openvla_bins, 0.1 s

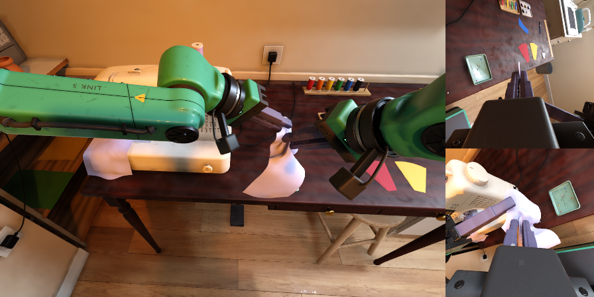R 132 -15 390, -34 6 94, 69 69 21, 8. L 124 -49 417, 79 21 58, 61 -38 -69, 2. Camera 517, 0 -67 -74

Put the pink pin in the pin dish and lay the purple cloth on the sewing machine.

128 128 128 128 128 128 96 128 128 128 128 128 128 0
